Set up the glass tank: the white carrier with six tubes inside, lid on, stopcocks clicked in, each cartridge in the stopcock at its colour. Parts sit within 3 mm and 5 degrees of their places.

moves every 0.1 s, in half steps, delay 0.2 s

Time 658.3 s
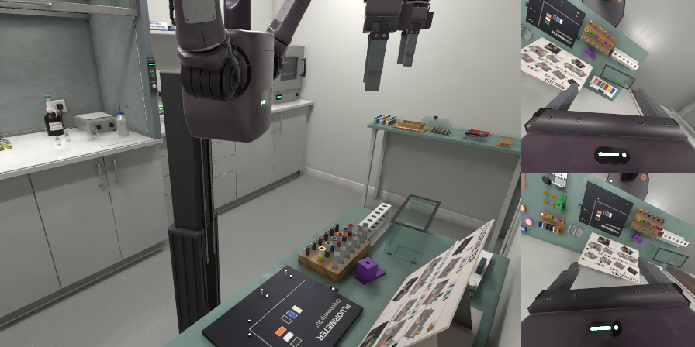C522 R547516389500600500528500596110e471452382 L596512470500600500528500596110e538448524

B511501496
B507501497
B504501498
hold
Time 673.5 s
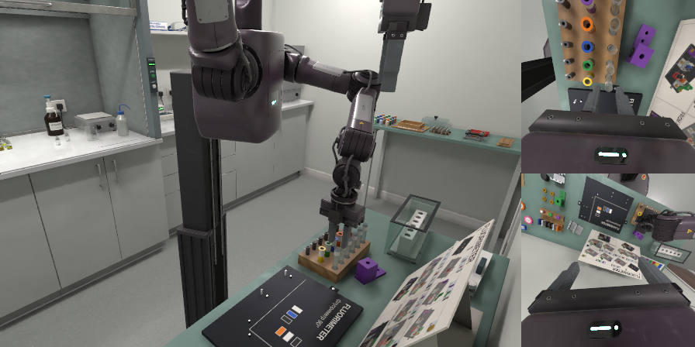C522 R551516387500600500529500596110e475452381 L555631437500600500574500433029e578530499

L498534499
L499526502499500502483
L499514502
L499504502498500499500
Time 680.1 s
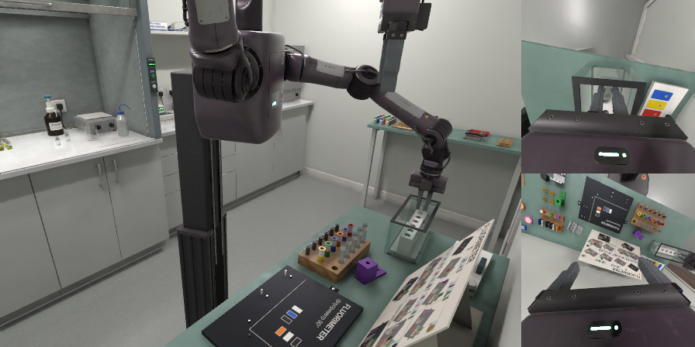C522 R551516387500600500529500596110e475452381 L646636500500600500579500439015e584529526

hold
hold
hold
hold
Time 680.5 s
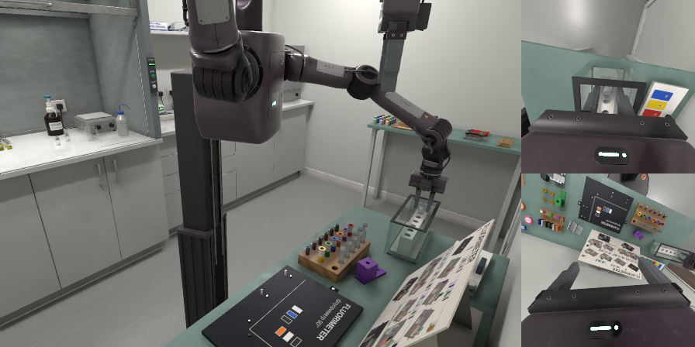C522 R551516387500600500529500596110e475452381 L646636500500600500579500439030e584529526

hold
hold
L496482502
L496466502
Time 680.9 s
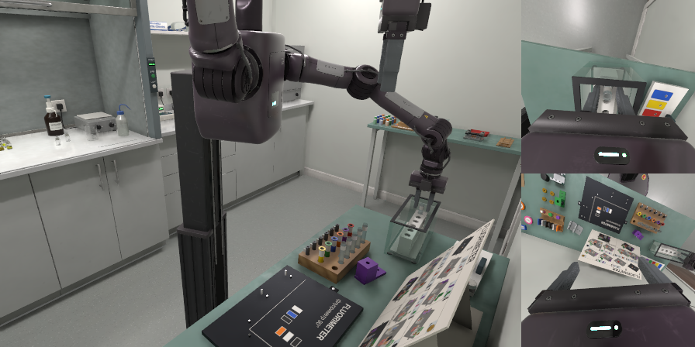C522 R551516387500600500529500596110e475452381 L646636500500600500579500439030e584528526

L496448502
L491442499
L473450487
L449468472500502500500
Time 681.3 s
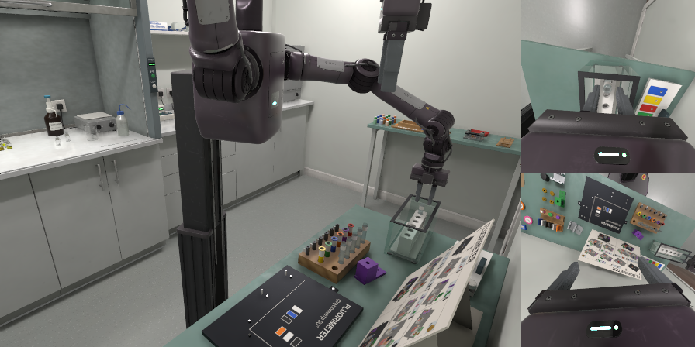C522 R551516387500600500529500596110e475452381 L646626500500600500579500439030e585521531

L430482457
L415490447500502500500
L410496444500504500500
L411500442
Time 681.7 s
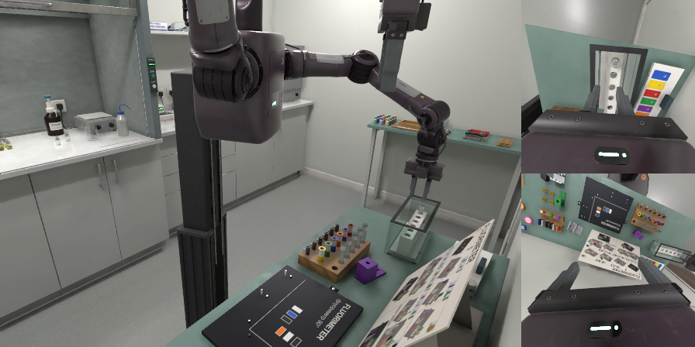C522 R551516388500600500529500596110e475452381 L632621491500600500579500438030e585516538

L411504442
L410504444502502501500
L410506444502504501500
L411506442
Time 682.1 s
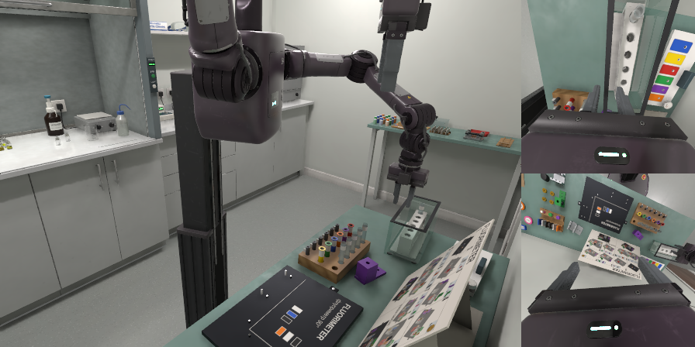C522 R551516387500600500529500596110e475452381 L612622478501600500577500437030e585517538

L410508444499502502500
L412508445
L412508445500502500500
L413508443500504500500
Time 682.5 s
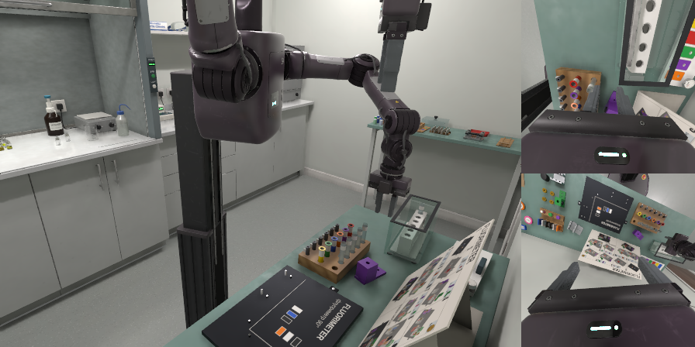C522 R551516387500600500529500596110e475452381 L593624465500600500576500435030e585521530

L412510445500504500500e494516436
L412512445
L415514447498502499500
L422516452
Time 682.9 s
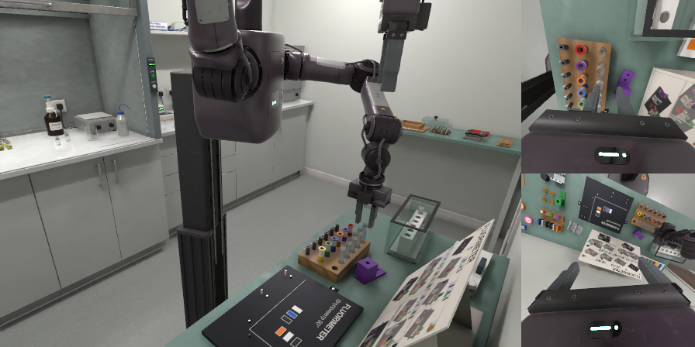C522 R551516387500600500529500596110e475452381 L574626452500600501575500434030e584525517

L444516466499502502500
L467516481
L484510495
hold
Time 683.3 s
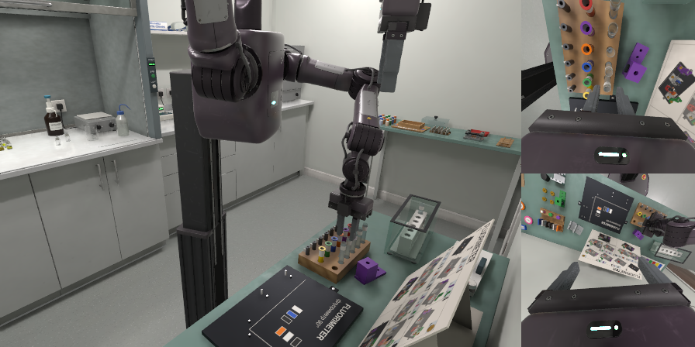C522 R551516387500600500529500596110e475452381 L562629444500600500574500433030e582529509

hold
hold
L499498502
hold
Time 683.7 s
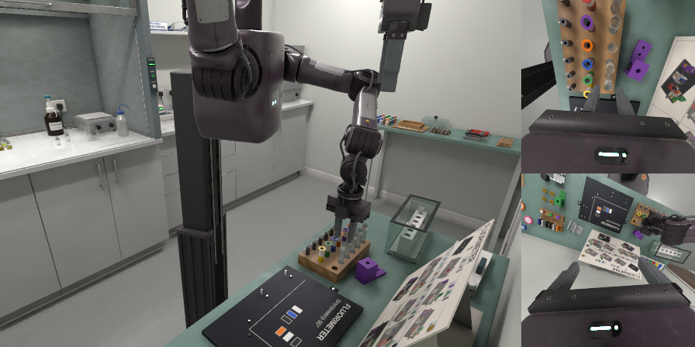C522 R551516387500600500529500596110e475452381 L561630444500600500574500433030e581530507

hold
L501498503
hold
hold
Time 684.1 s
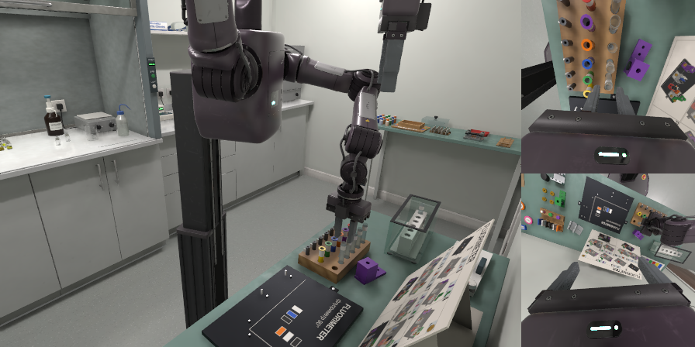C522 R551516387500600500529500596110e475452381 L561630443500600500574500433030e581530507

hold
hold
L499514502
L499530502
L498538503
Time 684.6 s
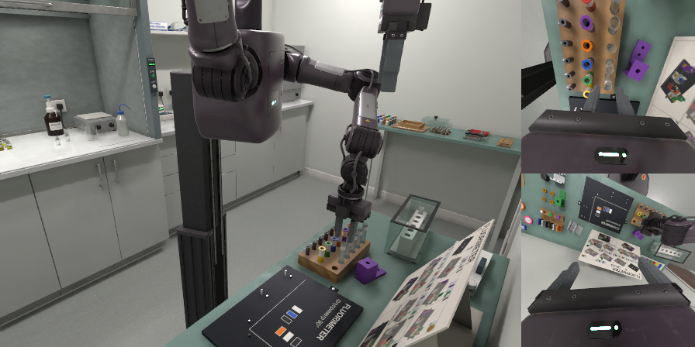C522 R551516387500600500529500596110e475452381 L561631443500600500574500433030e581531507

L501534503501500498483
L501520503
L498508503
L498502503
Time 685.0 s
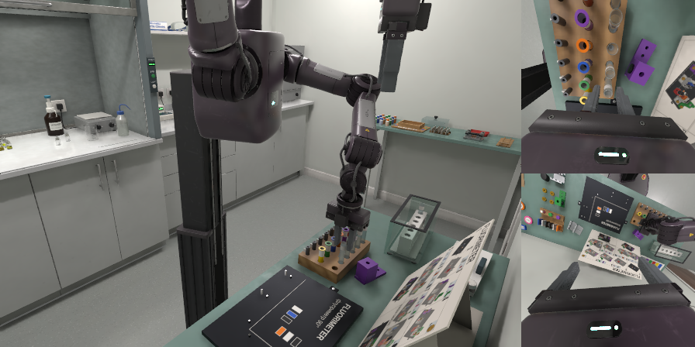C522 R551516387500600500529500596110e475452381 L561638443500600501574500433030e579534505

hold
L499498502499500502496
hold
hold
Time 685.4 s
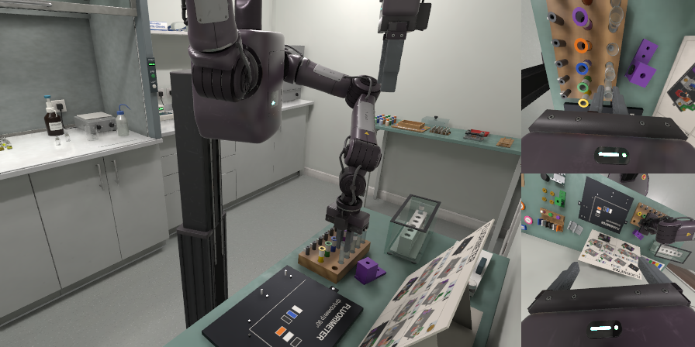C522 R551516387500600500529500596110e475452381 L561639443500600501574500433015e579535505

hold
L498482503
L498460503e507472500
L499430504
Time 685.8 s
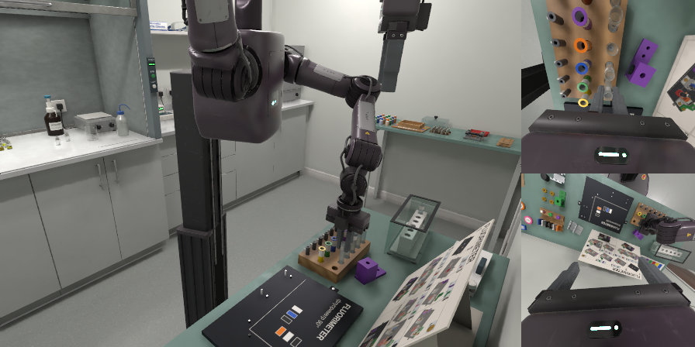C522 R551516387500600500529500596110e475452381 L561639443500600500574501433015e580534506

L499406504
L504394505e512432510
Re507500500 L514396511e509402508
L537416527e509406530
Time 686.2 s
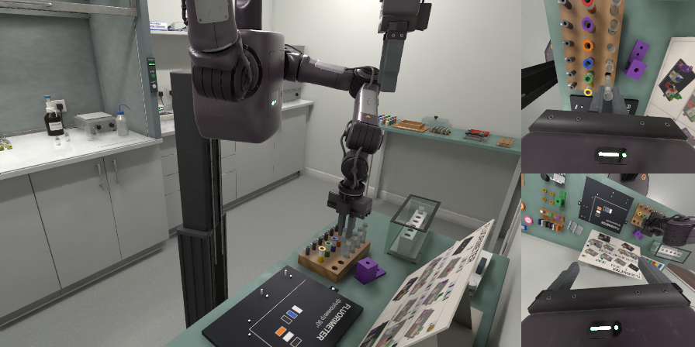C522 R551516387500600500529500596110e475452381 L561622443500600500574500433015e582522509

L563440543500498500500e508438550
L581462555
L589480561500498500500
L593490563500496500500
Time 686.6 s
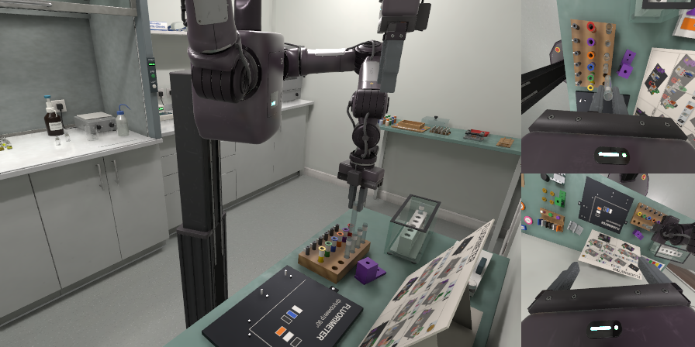C522 R551516387500600500529500596110e475452381 L570606448500600500574500433015e584508515

L592488560
L589488558501498498500
L589488558501498498500e497486538
L591488559500496500500e495484533
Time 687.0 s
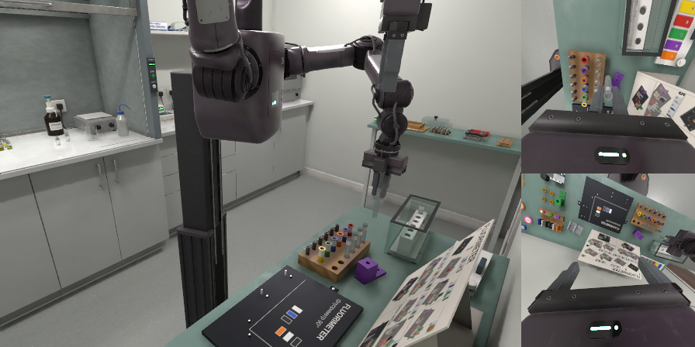C522 R551516388500600500529500596110e475452381 L590603462500600500576500435015e585505530

L592488560e496492524
L592492560501498498500
L591494562501496498500
L589498561
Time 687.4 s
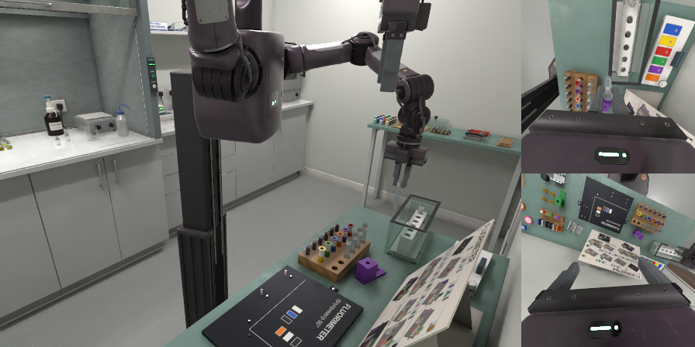C522 R551516387500600500529500596110e475452381 L613600476500600500577500436015e584502538

L589504558
L579516551498498499500
L564530541499496497500
L535552523501498498500
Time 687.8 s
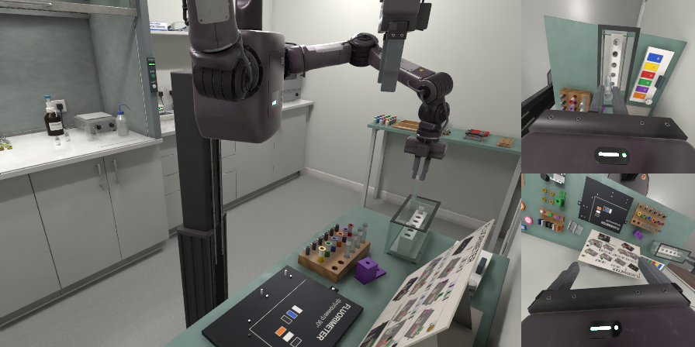C522 R551516388500600500529500596110e475452381 L634601489500600500578500438015e584505538

L509566508
L497560501
L496542499
L496522502
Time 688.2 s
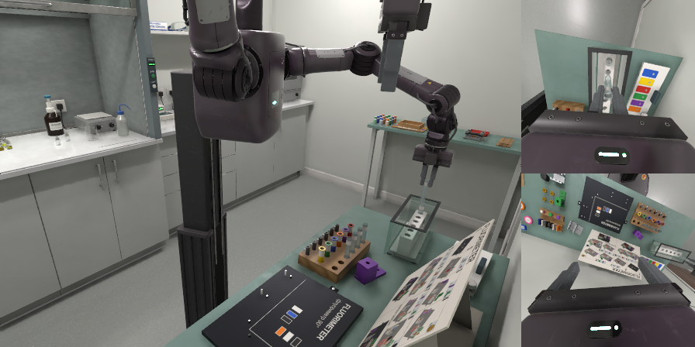C522 R551516388500600500529500596110e475452381 L641611493500600500579500439015e585511534

L496506502
hold
hold
hold
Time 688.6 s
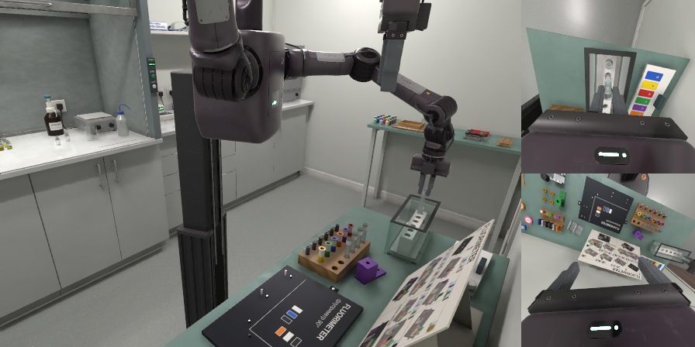C522 R551516387500600500529500596110e475452381 L641617493500600500579500439015e585515533

hold
L496498499
hold
hold
L496498502
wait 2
L496506502
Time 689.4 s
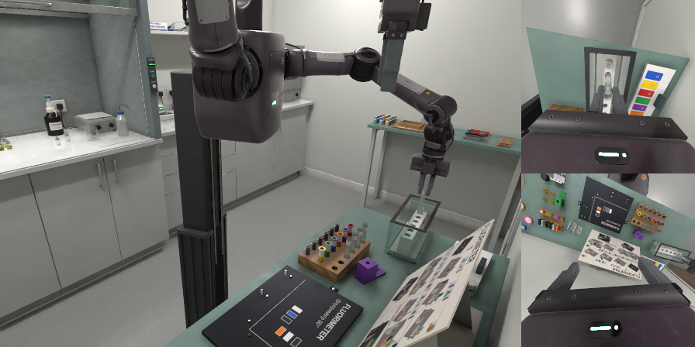C522 R551516387500600500529500596110e475452381 L640617493500600500579500439015e585515533

L496516502
L496520499
L497522501
L496534502
L496546502
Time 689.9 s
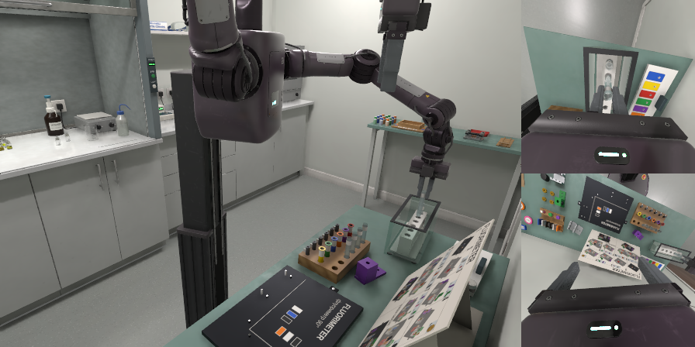C522 R551516387500600500529500596110e475452381 L640621493500600500579500439015e585517532

L498550503
L497546501
L497534501
L497520501498500499515
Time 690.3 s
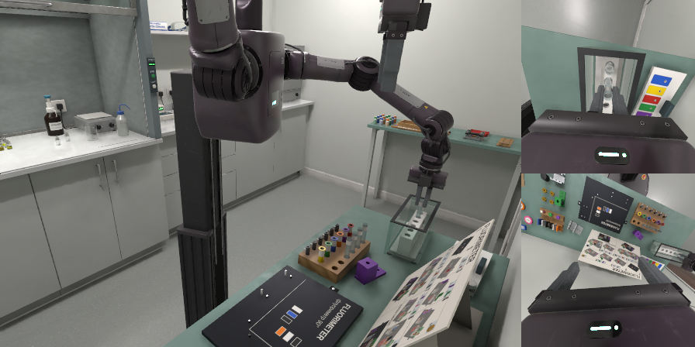C522 R551516387500600500529500596110e475452381 L640631493500600500579500439015e585525528

L496508502
hold
L496498502
hold
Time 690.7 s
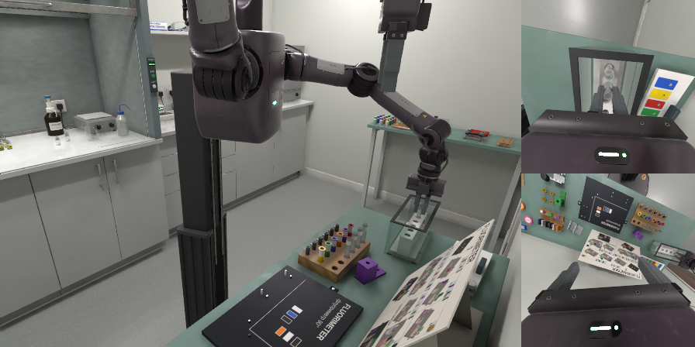C522 R551516387500600500529500596110e475452381 L640636493500600500579500439015e585527528

hold
hold
hold
hold
